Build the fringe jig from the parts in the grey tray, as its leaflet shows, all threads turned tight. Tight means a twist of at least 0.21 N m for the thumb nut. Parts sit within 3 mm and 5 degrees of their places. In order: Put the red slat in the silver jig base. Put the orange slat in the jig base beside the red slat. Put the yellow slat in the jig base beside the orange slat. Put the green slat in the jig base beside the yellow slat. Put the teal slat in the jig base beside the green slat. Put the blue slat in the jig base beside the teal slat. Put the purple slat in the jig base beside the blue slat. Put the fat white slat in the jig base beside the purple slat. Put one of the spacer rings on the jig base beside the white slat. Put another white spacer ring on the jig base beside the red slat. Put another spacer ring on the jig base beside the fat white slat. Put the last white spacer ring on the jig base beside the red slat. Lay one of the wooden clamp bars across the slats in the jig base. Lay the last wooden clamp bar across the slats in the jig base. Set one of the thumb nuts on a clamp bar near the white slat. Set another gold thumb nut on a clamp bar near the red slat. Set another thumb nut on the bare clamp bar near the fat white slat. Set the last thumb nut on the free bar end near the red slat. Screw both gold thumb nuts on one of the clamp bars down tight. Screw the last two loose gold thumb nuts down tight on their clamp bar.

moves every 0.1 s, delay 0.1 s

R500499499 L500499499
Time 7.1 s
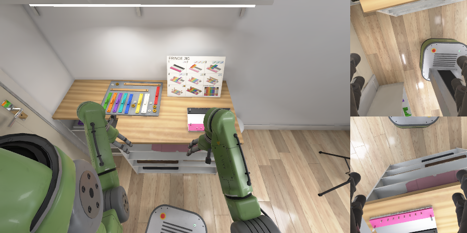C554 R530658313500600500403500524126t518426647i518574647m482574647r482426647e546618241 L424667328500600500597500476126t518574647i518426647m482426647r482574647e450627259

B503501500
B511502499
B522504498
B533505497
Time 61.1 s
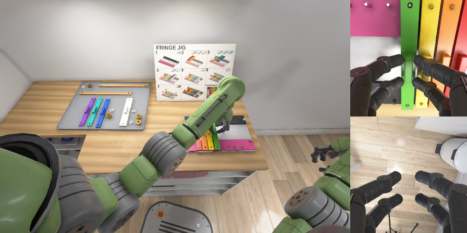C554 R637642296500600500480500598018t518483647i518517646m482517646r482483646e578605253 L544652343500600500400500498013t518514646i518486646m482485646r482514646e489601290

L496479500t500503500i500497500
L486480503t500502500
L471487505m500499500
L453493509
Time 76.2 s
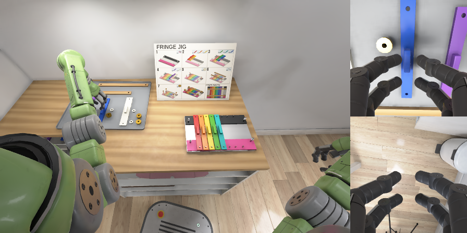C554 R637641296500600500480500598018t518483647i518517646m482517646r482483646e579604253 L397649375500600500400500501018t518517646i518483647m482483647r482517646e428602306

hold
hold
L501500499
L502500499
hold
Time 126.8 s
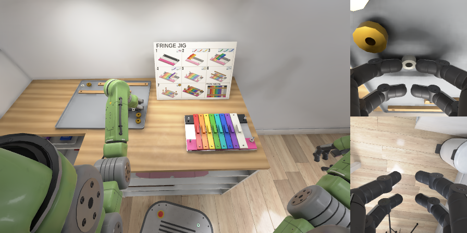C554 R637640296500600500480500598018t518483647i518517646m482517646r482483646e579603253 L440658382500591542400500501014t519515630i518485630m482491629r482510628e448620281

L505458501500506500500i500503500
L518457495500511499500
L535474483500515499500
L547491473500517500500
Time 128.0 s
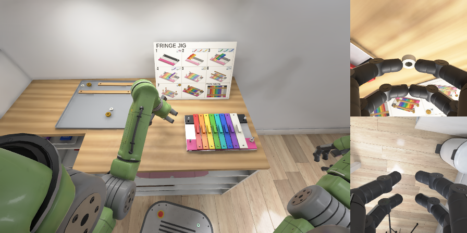C554 R637640297500600500480500598018t518483647i518517646m482517646r482483646e579603254 L495644350527591532424499565013t519514631i518485631m482493629r482508629e454617264

L552501459499519499500
L548501460499518499500
L542500463499516499500
L532500470500513499500
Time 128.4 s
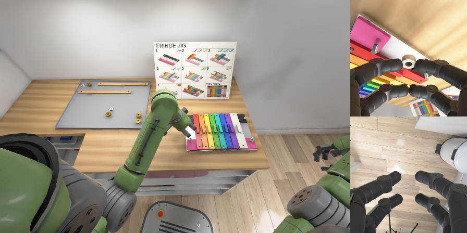C554 R637640297500600500480500598018t518483647i518517646m482517646r482483646e579603254 L514644335534591525442499581013t519514631i518485631m482493629r482508629e455618259

L521500479500509499500
L510500488499505499500
L504500495t500498499m500499500r500501500
L500500498500501499500
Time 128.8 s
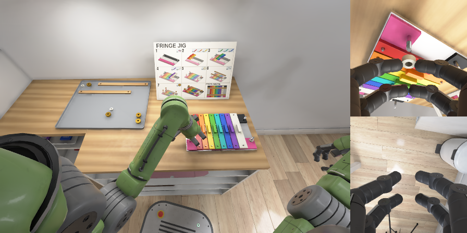C554 R637640297500600500480500598018t518483647i518517646m482517646r482483646e579603254 L519644330536591522447500585014t519515631i518485631m482493629r482509629e455618259

hold
hold
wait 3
L498499500
hold
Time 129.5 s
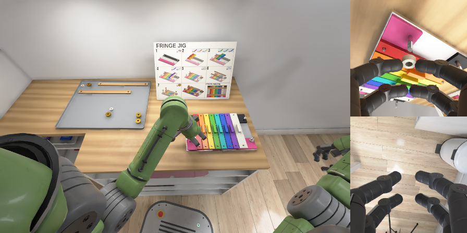C554 R637640297500600500480500598018t518483647i518517646m482517646r482483646e579603253 L518644330536590522448500585014t519515631i518485631m482492629r482509629e454618258

hold
L499500499
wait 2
L499502500
L499504500501500501500
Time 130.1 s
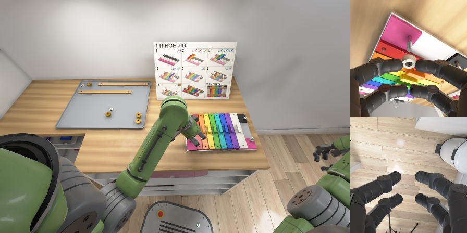C554 R637640297500600500480500598018t518483647i518517646m482517646r482483646e579603254 L518645330536590522448500585014t519515631i518485631m482492629r482509629e454618258

L499509500
L500513499501500501500
L499516499
L499517499
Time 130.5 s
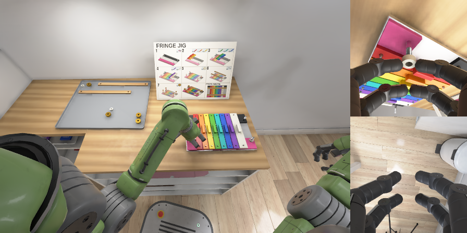C554 R637640297500600500480500598018t518483647i518517646m482517646r482483646e579603254 L518651330535591523448498585014t519515631i518485631m482492629r482509629e454620257

L499515500
L499513500
L499509499
L499506499
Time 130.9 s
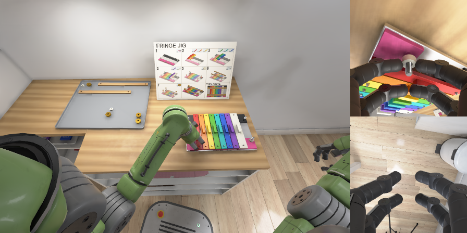C554 R637640297500600500480500598018t518483647i518517646m482517646r482483646e579603253 L519656331535591523448498585014t519515631i518485631m482492629r482509629e453622256

hold
hold
hold
Lt500499499i500502499
L499499499t500500501i500501500
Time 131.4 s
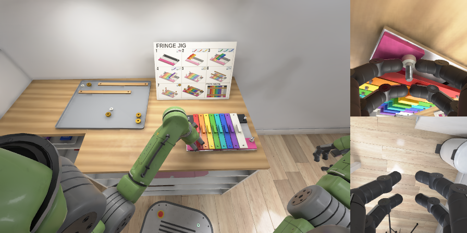C554 R637640297500600500480500598018t518483647i518517646m482517646r482483646e579603254 L518656331535591524448498585014t519515631i518485631m482492629r482509629e453622256

L499498499t500501500i500499500m500499500r500501500
L499497499t500502500i500498500m500498500r500502500
L499496499t500502499i500497500m500497500r500503500
L499495500t500503499i500497499m500496500r500504500
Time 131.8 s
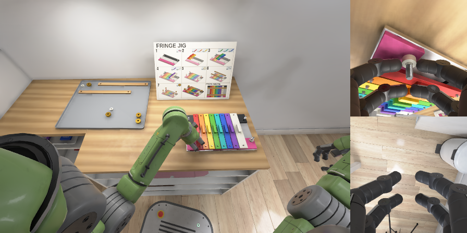C554 R637640297500600500480500598018t518483647i518517646m482517646r482483646e579603254 L518655330535591524448498585018t519517631i518483631m482491629r482511629e453622256

L499489500t500504500i500495500m500491501r500508501
L499483500t500503500i500498500m500491501
Re500499500 L499478499t500501500m500493501r500506501e504500506
Re500498500 L498477500m500496501e506502509
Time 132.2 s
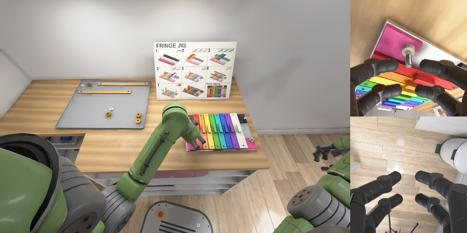C554 R637639297500600500480500598018t518483647i518517646m482517646r482483646e579602254 L518647331535591524448498585025t518520631i518480631m482481630r482519630e454620258

Re500498500 L493478508500499500500e507501511
L485479518500497500500e506495512
L470487531500493500500e504494513
L457494542500490500500e501495515
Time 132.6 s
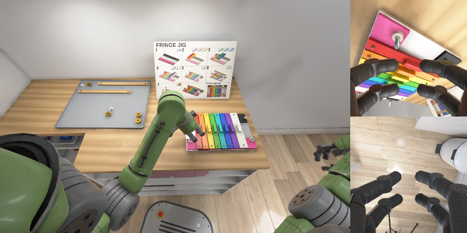C554 R637639297500600500480500598018t518483647i518517646m482517646r482483646e578601253 L512641338534591525443498582024t519520631i518480631m482480630r482519630e456619263

L447499544500489500500e498498516
L442500540500489500500e496499515
L439500535500489500500e494499514
L437499532500488500500e492498515
